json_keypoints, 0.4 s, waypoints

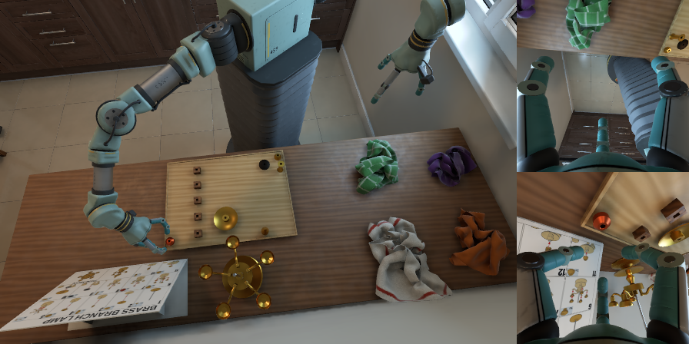R 292 -749 99, 50 17 -85, 40 83 40, 61, tips 0 -39 140, 33 19 140, -33 19 140. L 471 113 396, 0 0 -100, 0 -100 0, 142, tips 0 82 147, 71 -41 147, -71 -41 147. Base. Camera 623 -553 1010, -31 24 -92, 66 75 -2
{"right": {"points": [232.1, -769.1, 201.6, 275.4, -782.3, 83.4, 307.8, -715.6, 115.3], "thumb": [0.0, -38.5, 139.9], "index": [32.9, 19.2, 140.2], "middle": [-33.3, 18.9, 139.7]}, "left": {"points": [471.3, 112.8, 516.5, 471.2, 31.9, 396.4, 471.0, 194.0, 396.6], "thumb": [0.0, 82.0, 146.6], "index": [71.1, -41.0, 146.5], "middle": [-71.1, -41.1, 146.5]}, "base": [0.0, 0.0, 0.000]}

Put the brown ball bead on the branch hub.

{"right": {"points": [228.8, -773.0, 166.4, 272.8, -786.8, 48.5, 306.0, -720.8, 80.8], "thumb": [0.0, -38.7, 139.9], "index": [33.2, 18.6, 140.3], "middle": [-33.5, 19.2, 139.8]}, "left": {"points": [471.6, 112.4, 516.4, 471.6, 31.4, 396.3, 471.4, 193.5, 396.4]}}
